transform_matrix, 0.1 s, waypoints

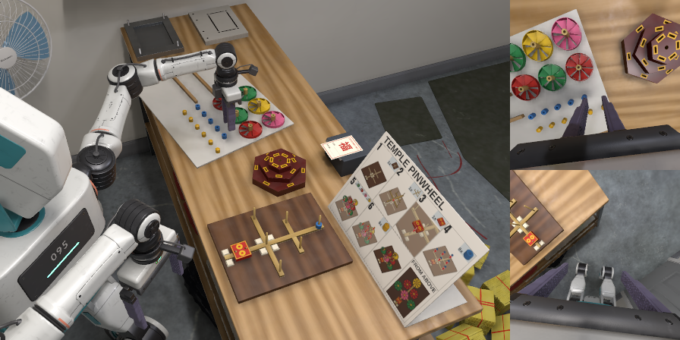R 372 32 236, 0 0 -100, 0 -100 0, 128. L 165 717 102, 0 -1 -100, 74 -67 1, 33. Base. Camera 782 -337 1160, -31 62 -73, 90 44 0
right matrix: 1.000 0.000 0.000 0.372 0.000 -1.000 0.001 0.032 0.000 -0.001 -1.000 0.236; gripper: 0.128
left matrix: 0.672 0.740 0.004 0.165 0.740 -0.672 -0.008 0.717 -0.004 0.008 -1.000 0.102; gripper: 0.033
base: 0.000 0.000 0.000

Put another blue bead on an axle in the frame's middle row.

right matrix: 1.000 0.000 0.000 0.371 0.000 -1.000 0.000 0.032 0.000 0.000 -1.000 0.236
left matrix: 0.675 0.736 0.049 0.150 0.735 -0.677 0.046 0.726 0.067 0.005 -0.998 0.089
